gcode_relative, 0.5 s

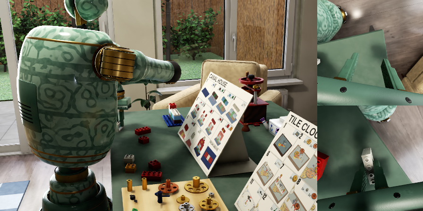R 307 120 33, 1 0 -100, -56 83 0, 14. L 418 323 131, -1 1 -100, 84 54 0, 48. Base. Camera -540 -1223 560, 60 75 -27, 77 -63 -4

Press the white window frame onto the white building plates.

T1 G91 G1 X11.9 Y-3.5 Z33.3 A-0.2 B0.5 C2.4 S0.0
